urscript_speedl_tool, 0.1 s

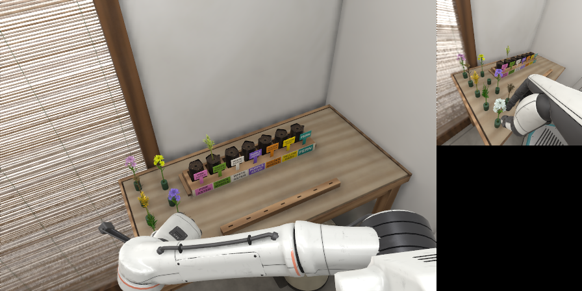R -197 795 471, -34 92 21, 60 4 80, 4, tips 21 48 177, 22 85 178, 9 62 105, -14 57 94, -31 55 85. Base. Camera 918, -5 68 73, 100 8 0

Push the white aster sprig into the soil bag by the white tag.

speedl(in_tool([0.020, 0.000, 0.109, 0.00, 0.00, 0.00]), a=5)
rq_move(247)
set_thumb([0.000, 0.000, 0.000])
set_index([0.000, 0.000, 0.000])
set_middle([0.000, 0.000, 0.000])
set_ring([0.000, 0.000, 0.000])
set_little([0.000, 0.000, 0.000])
set_base([0.000, 0.000, 0.00])
